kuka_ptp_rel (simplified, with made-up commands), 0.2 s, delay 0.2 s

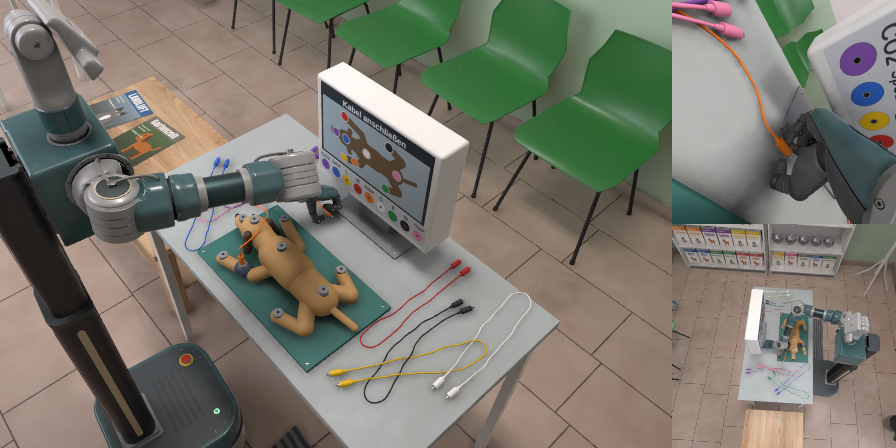R joints 85 14 -133 85 -149 59 -86, 602 -55 1, 13 -34 -93, 98 17 7, 13, tips 17 28 107, 17 67 108, 7 44 74, -10 40 66, -22 39 60. Torso joints 752. Base. Camera -40 -985 1209, 39 55 -74, 82 -58 0

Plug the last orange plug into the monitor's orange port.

PTP_REL {A1 -0.24, A2 0.12, A3 0.34, A4 -0.16, A5 0.26, A6 -0.06, A7 -0.52}
GRIP(12.7)
